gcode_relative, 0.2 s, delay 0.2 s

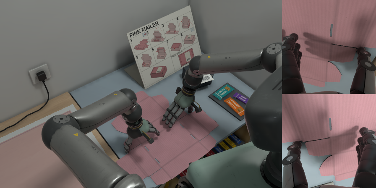R 606 -122 31, -5 19 -98, -28 94 20, 126, tips 0 -75 145, 23 74 147, 0 74 147, -23 74 147. L 545 87 31, 6 -19 -98, -26 94 -20, 126, tips 0 76 144, 23 -74 147, 0 -74 147, -23 -74 147. Base. Camera -78 323 1059, 63 -23 -74, -35 -94 0

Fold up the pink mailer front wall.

T1 G91 G1 X1.4 Y-16.0 Z-1.0
T2 G91 G1 X1.1 Y-16.3 Z0.6
